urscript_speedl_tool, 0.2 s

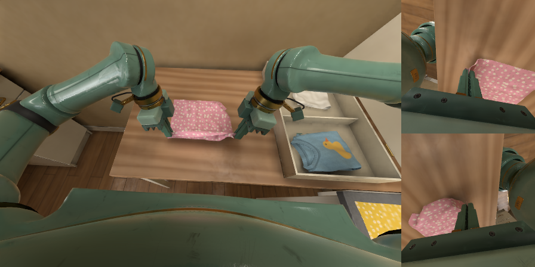R 120 376 185, -27 94 -20, -3 -22 -98, 3. L -103 382 195, 16 96 -22, 6 21 98, 3. Base. Head 3 64. Camera 460, 0 90 45, 100 0 0

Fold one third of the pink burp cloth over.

speedl(in_tool([-0.004, -0.047, -0.005, -0.08, 0.03, 0.04]), a=5) # right
rq_move(255) # right
speedl(in_tool([0.001, 0.037, -0.001, 0.10, 0.02, 0.02]), a=5) # left
rq_move(244) # left
set_base([0.000, 0.000, 0.00])
set_head([0.00, 0.00])
